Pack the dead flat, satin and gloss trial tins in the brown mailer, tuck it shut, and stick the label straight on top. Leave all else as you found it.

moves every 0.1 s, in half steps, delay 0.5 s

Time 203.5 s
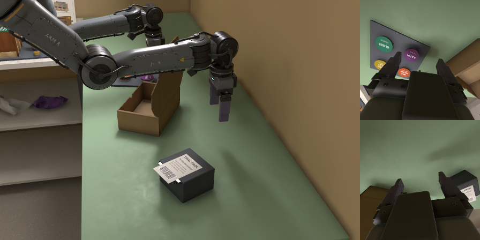C532 R528663516500600500519500402094e443609483 L471674625500600500519500402094e387628591

hold
R500496500 L500496500
R500486500e500486500 L500484500e500484500
R500472500e500468500 L500470500e500468500
R502458501e500458500 L502458501e500458500
R500448500e500458500 L500450500e500458500
R500450500e500460500 L500450500e500458500
R500458500e500460500 L500458500e500460500
R500460500e500460500 L500460500e500460500
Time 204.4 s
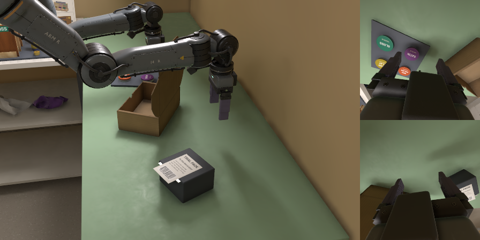C532 R527660516500600500519500402094e443608483 L471672625500600500519500402094e387627591

R500460500e500460500 L500460500e500460500
R500462500e500460500 L500462500e500460500
R500462500e500460500 L500464500e500460500
R500462500e500460500 L500462500e500460500
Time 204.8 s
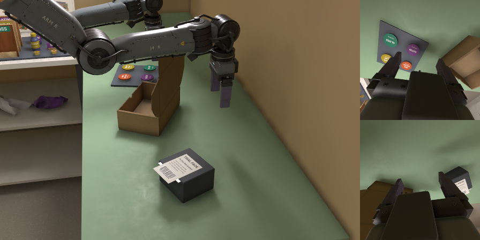C532 R528650516500600500519500402094e443599483 L471661625500600500519500402094e387618591

R500460500e500460500 L500460500e500460500
R500464500e500460500 L500464500e500460500
R500478500e500464500 L500478500e498464499
R498492499
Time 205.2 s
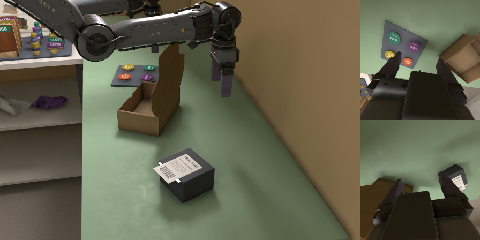C532 R528641516500600500519500402094e443590483 L471652625500600500519500402094e387609591

hold
L498498499
hold
hold
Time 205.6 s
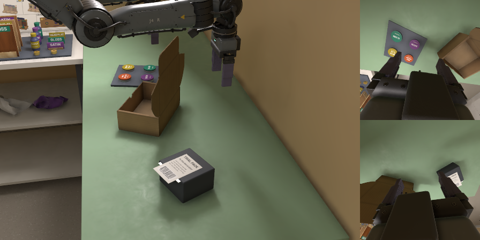C532 R528633516500600500519500402094e443581483 L471644625500600500519500402094e387600591

R505496482501498478460 L509500509520502489484
R509490467503498458460 L519498518537506479500
R500492461502496452460 L515500518542508475500
R506488463500496451500 L522494518543508474500
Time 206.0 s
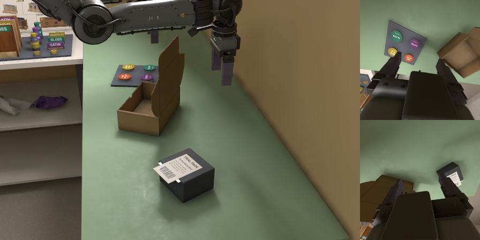C532 R527632516500600500519500402094e443579483 L471644625500600500519500402094e387597591

R506486463502496452460 L523494516543508474500
R506484463503496451468 L513500519536508476500
R505484465503496451500 L473526535510502490500
R504484463503496451500 L435552547482496502500
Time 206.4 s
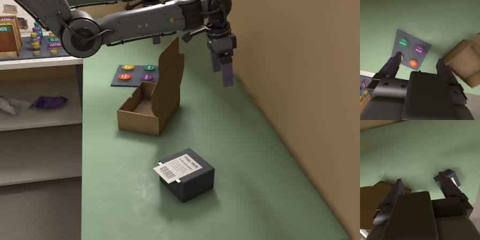C532 R528631511520598501520497402093e437585477 L473644627510598518518516403094e381598596

R502482462502496452500 L416568551470494508500
R501482464502496455500 L414568557469492510500
R502488480501496471500 L414566560471492509500
L413564558471492509500
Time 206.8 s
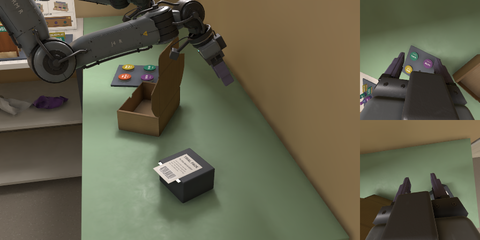C532 R530628503555584503520490403054e424594459 L476644632528586543517540410078e372591621

L415562558470492508500
L423558551473494508500
L452536530484496506500
L485510511
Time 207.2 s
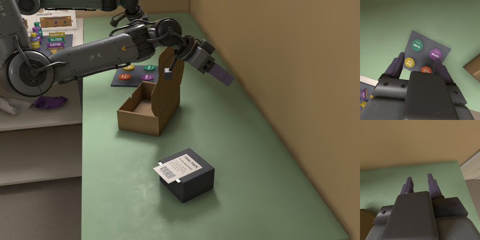C532 R530624495579561506519484403040e416593438 L458658644521595524520520404078e362598601

hold
hold
hold
hold
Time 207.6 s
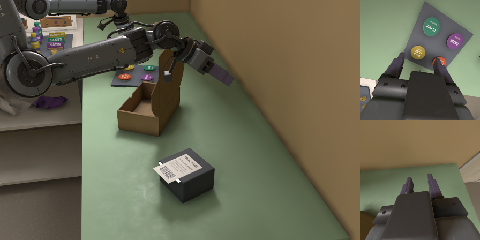C532 R530624495580559506519483403040e415593437 L441672655514599504524501403078e370600591

L501540498
L504580498
L500582500
L500564500500500500462
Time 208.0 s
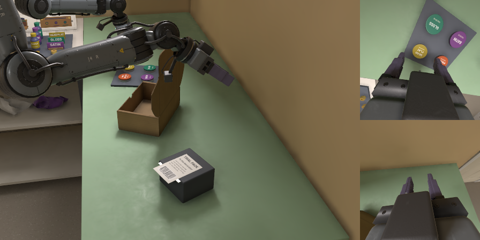C532 R530624495580559506519483403040e415593437 L440672656514599504524500403078e371600592

L500542500
L500524500
hold
hold
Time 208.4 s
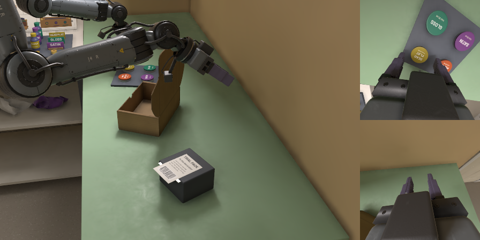C532 R530624495580559506519483403040e415593437 L441683655514599504524500403078e371599595

L500500500
hold
hold
hold
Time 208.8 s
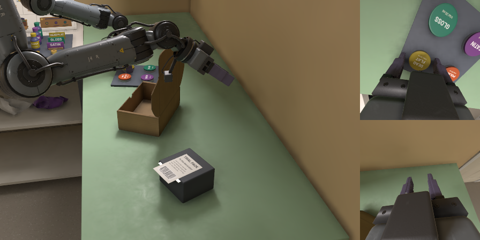C532 R530624495580559506519483403040e415593437 L441692656514599503524500403067e373599599

L500456500
L501412498
L504400488
L506408470
L514434442499508502500
L520462416499516502500
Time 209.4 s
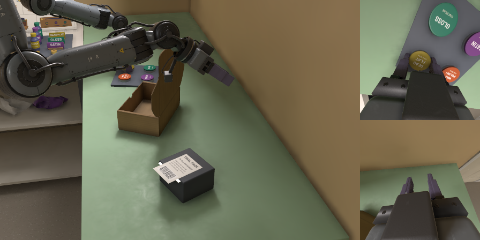C532 R530624495580559506519483403040e415593437 L441691656514599503524500403054e373599599

L523484401500516500500
L524498400500516500500
L524502400498516499500
L526502401498516499500
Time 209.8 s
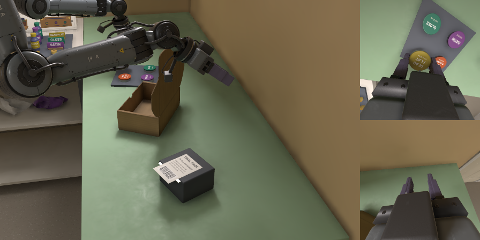C532 R530624495580559506519483403040e415593437 L441671652514599504524500403054e370600590

L525502398500516500500
L524502400500514500500
L524502400498514499500
L524502400498516499500
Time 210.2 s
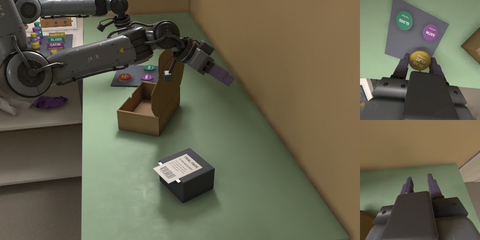C532 R530624495580559506519483403040e415593437 L446667632513599502513501401054e364600582

L524502400500516500500
L524502400500516500500
L524502400497516500500
L524502400497514500500
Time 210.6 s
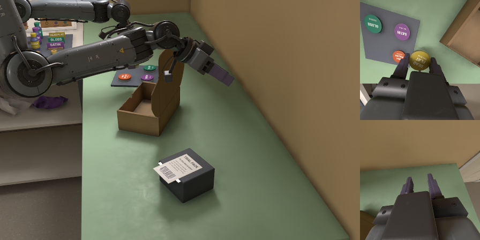C532 R530624495580559506519483403040e415593437 L451667609514599501501501400054e359600582

L524500400500514500500
L524502400500516500500
L524502400498516499500
L522500406498514499500
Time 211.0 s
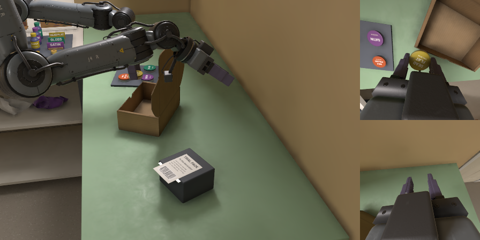C532 R530624495580559506519483403040e415593437 L456668587514599499489501401054e359600585

L513500443500508500500
hold
L500500500
L500500500
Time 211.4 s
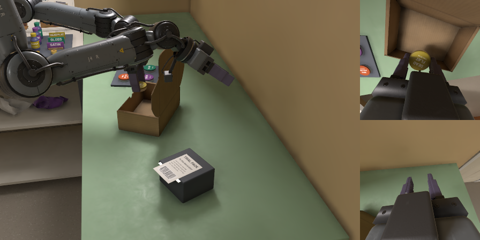C532 R530624495580559506519483403040e415593437 L462668564513599497477500403054e367600585

hold
hold
L523530484500502500500
L546564469
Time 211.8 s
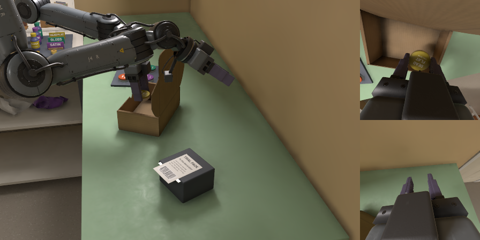C532 R530624495580559506519483403040e415593437 L465668551513599496471500404054e373600583

L540582474
L515588489
L500574500
L500548500498500499510
